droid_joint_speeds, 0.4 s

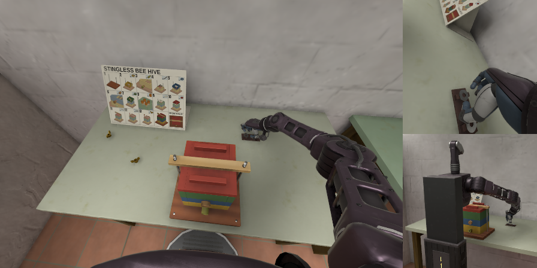R joints 64 33 -93 49 119 -31 -51, 612 -187 26, 3 3 -100, 73 69 4, 19, tips 13 17 91, 14 61 92, 5 37 63, -8 34 56, -18 33 50. Torso joints 752. Base. Camera 126 4 645, 60 5 -80, 8 -100 0

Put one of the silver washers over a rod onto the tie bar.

[-0.09, -0.09, 0.09, -0.16, 0.04, -0.01, -0.13, 0.77, 0.000, 0.000, 0.000, 0.000, 0.000, 0.000, 0.000, 0.000, 0.000, 0.000, 0.000, 0.000, 0.000, 0.000, 0.000, 0.000, 0.000, 0.000, 0.000]
